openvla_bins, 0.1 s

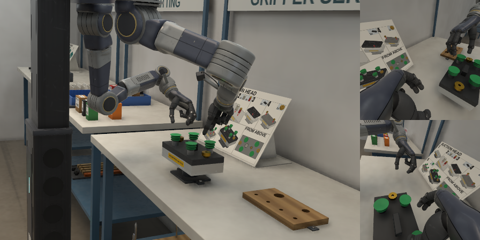R 94 29 1494, -39 87 29, 24 -21 95, 61, tips 15 8 125, 23 84 126, 6 85 125, -10 40 66, -21 39 57. L 2 3 1727, -13 90 -42, -99 -8 13, 44, tips 15 -18 124, 23 -76 125, 6 -76 125, -10 -40 66, -22 -39 60. Base. Camera 514, 6 -98 -21

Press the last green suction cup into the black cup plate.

138 133 114 131 133 134 163 128 128 128 128 128 128 128 128 128 128 128 128 128 128 128 128 128 128 128 128 128 116 128 128 128 128 128 128 128 128 128 128 128 128 128 128 128 128 128 128
